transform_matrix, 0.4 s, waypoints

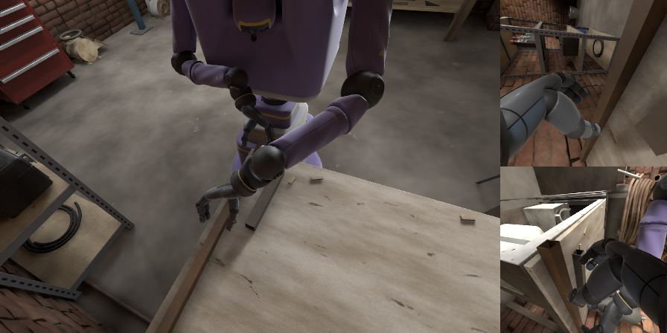R 393 82 63, 73 1 -69, -2 100 -1, 52, tips 16 6 106, 26 74 107, 7 74 107. L 652 95 65, 69 2 -73, -3 100 1, 51, tips 17 -7 106, 26 -74 107, 7 -74 107. Camera 810 309 587, -52 -32 -80, -41 91 -9
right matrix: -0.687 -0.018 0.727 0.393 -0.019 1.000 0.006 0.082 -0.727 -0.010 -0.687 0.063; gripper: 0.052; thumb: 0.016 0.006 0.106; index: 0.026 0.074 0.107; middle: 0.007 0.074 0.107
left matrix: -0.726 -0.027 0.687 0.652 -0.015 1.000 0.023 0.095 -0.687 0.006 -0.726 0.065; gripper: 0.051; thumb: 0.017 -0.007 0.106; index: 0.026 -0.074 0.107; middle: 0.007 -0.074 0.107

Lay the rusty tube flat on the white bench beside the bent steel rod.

right matrix: -0.686 -0.018 0.727 0.382 -0.013 1.000 0.012 0.082 -0.727 -0.001 -0.687 0.023; gripper: 0.037; thumb: 0.017 0.012 0.106; index: 0.026 0.064 0.107; middle: 0.007 0.064 0.107
left matrix: -0.731 -0.033 0.681 0.663 -0.016 0.999 0.032 0.085 -0.682 0.013 -0.731 0.022; gripper: 0.036; thumb: 0.017 -0.014 0.106; index: 0.026 -0.064 0.107; middle: 0.007 -0.064 0.107
